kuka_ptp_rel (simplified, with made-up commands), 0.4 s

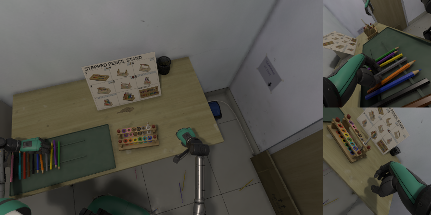R joints 48 36 -35 77 65 -66 -37, 607 -219 899, 10 -7 -99, 62 78 1, 24, tips 15 27 124, 21 66 125, 4 66 126, -13 67 122, -28 69 110. L joints -6 29 41 78 -103 98 89, 303 474 771, 5 -21 -98, -58 79 -20, 8, tips 15 -34 124, 23 -57 125, 6 -57 126, -10 -40 66, -22 -39 60. Torso joints 295. Base. Camera 271 -228 1937, 41 16 -90, 37 -93 1

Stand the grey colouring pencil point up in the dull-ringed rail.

R: GRIP(24.0)
L: GRIP(0.0)
L: SET_thumb({thumb_x 0.0, thumb_y -3.7, thumb_z -1.5})
L: SET_index({index_x 0.1, index_y -1.1, index_z 0.1})
L: SET_middle({middle_x 0.1, middle_y 2.2, middle_z -0.5})
L: SET_ring({ring_x 0.2, ring_y 0.0, ring_z -3.6})
L: SET_little({little_x 0.3, little_y -0.5, little_z -3.5})
